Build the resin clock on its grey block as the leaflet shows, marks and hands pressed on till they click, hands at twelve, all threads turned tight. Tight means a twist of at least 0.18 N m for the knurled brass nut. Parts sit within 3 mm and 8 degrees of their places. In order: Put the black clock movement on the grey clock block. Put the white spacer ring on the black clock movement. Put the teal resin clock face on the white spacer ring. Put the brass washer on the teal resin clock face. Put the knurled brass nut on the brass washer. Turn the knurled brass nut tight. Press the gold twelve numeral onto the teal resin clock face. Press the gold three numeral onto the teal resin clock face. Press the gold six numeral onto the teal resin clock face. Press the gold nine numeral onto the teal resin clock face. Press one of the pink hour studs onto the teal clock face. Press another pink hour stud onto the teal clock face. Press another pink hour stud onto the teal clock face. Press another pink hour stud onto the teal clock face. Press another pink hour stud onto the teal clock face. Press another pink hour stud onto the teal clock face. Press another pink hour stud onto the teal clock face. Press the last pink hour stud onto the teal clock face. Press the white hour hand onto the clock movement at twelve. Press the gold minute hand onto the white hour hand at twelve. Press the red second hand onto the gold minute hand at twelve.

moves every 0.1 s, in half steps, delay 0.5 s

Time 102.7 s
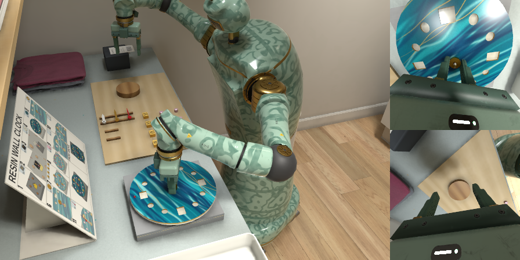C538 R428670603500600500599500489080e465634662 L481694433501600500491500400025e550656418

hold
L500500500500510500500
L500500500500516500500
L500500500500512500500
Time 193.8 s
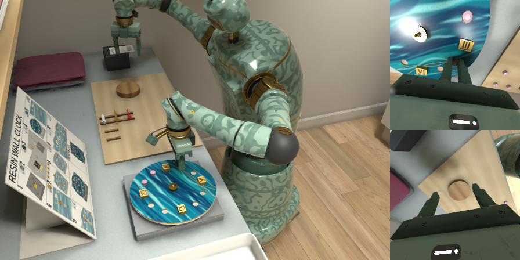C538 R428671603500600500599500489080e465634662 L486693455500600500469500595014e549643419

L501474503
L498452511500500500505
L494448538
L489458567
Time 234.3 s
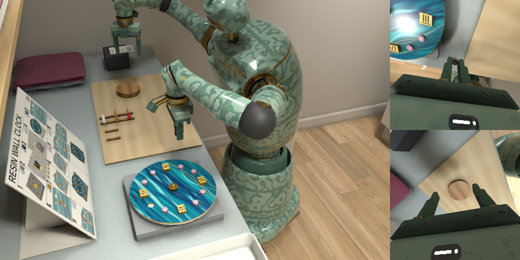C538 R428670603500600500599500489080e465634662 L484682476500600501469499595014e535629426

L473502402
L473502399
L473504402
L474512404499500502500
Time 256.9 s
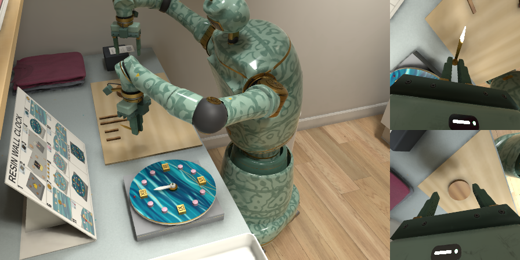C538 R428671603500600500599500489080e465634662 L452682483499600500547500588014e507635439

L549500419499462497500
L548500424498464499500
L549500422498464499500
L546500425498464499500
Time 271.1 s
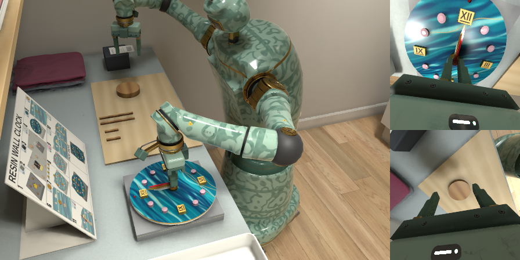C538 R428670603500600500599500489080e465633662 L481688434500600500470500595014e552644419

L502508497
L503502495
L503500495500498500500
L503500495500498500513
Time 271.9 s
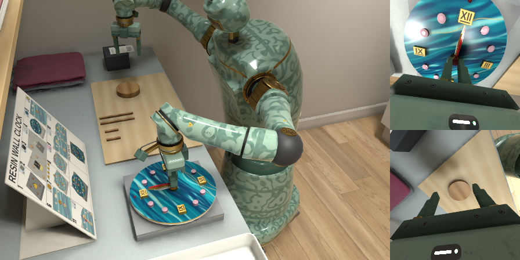C538 R428671604500600500599500489080e465634662 L481688433500600500469499595014e552644419

L502468501
L503440502
L514418508
L524408511
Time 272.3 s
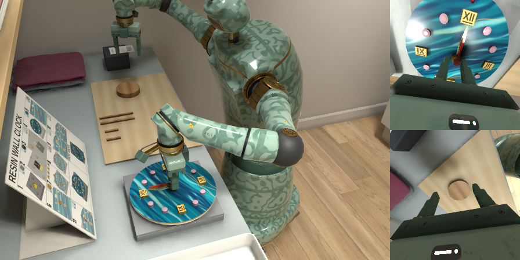C538 R428670603500600500599500489080e465633662 L481688433500600500469500595027e552644419

L525420512
L522444510
L513472505
L503490502
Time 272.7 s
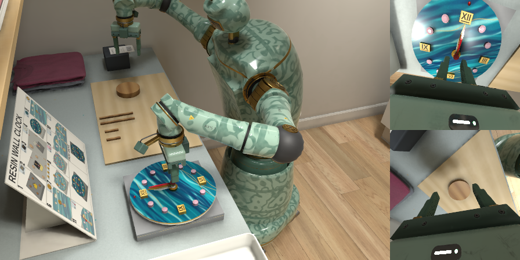C538 R428671603500600500599500489080e465633662 L483677433500600500469500595027e552640419

hold
hold
hold
hold
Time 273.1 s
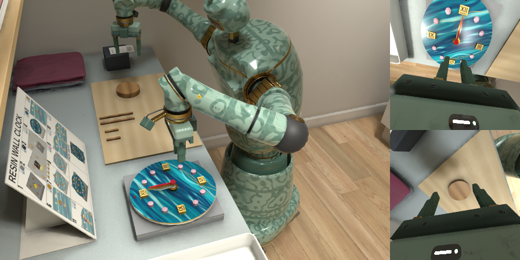C538 R428670603500600500599500489080e465633662 L487664435500600500469500595027e554635421

hold
hold
hold
hold
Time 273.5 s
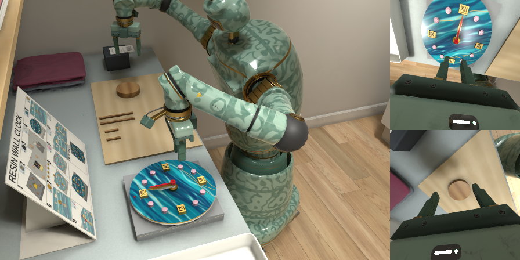C538 R428670603500600500599500489080e465633662 L487664435500600500469500595027e553634421

hold
hold
hold
hold
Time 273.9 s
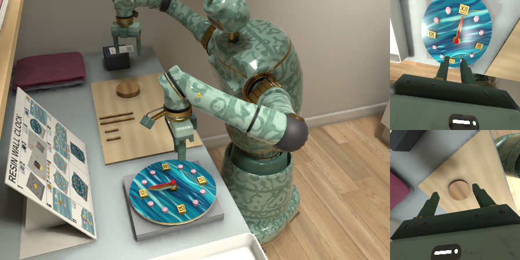C538 R428670603500600500599500489080e465633662 L487664435500600500469500595027e553634421

hold
hold
hold
hold
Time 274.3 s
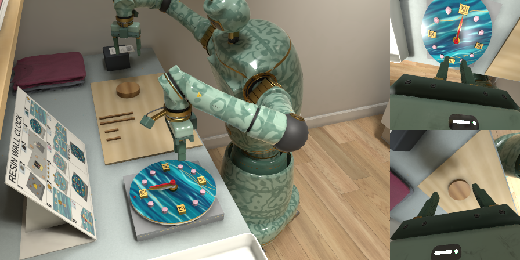C538 R428670603500600500599500489080e465633662 L487664435500600500469500595027e553634421

done
